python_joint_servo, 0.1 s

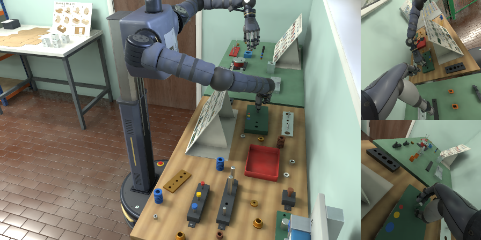R joints 75 -1 -109 54 127 -39 -61, 528 139 852, -3 5 -100, -7 100 5, 19, tips 15 30 124, 24 63 125, 6 64 125, -10 41 64, -22 40 58. L joints 60 90 -55 103 123 -75 -60, 418 400 1093, 0 0 -100, -33 94 0, 96, tips 15 12 123, 21 -106 124, 4 -106 125, -13 -107 122, -28 -104 102. Torso joints 760. Base. Camera 563 -1204 1672, -27 78 -56, 95 30 -4
right.servo_j([1.303, -0.012, -1.900, 0.938, 2.213, -0.688, -1.057])
right.gripper.move(0.019)
right.move_thumb(0.015, 0.030, 0.124)
right.move_index(0.024, 0.063, 0.125)
right.move_middle(0.006, 0.064, 0.125)
right.move_ring(-0.010, 0.041, 0.064)
right.move_little(-0.022, 0.040, 0.058)
left.servo_j([1.045, 1.564, -0.957, 1.795, 2.140, -1.315, -1.047])
left.gripper.move(0.096)
left.move_thumb(0.015, 0.012, 0.123)
left.move_index(0.021, -0.106, 0.124)
left.move_middle(0.004, -0.106, 0.125)
left.move_ring(-0.013, -0.107, 0.122)
left.move_little(-0.028, -0.104, 0.102)
torso.move(0.760)
base.move(0.000, 0.000, 0.000)

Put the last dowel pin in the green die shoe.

right.servo_j([1.326, -0.004, -1.914, 0.965, 2.227, -0.682, -1.044])
right.move_thumb(0.015, 0.030, 0.125)
right.move_ring(-0.010, 0.041, 0.065)
left.servo_j([1.046, 1.564, -0.956, 1.795, 2.140, -1.316, -1.046])
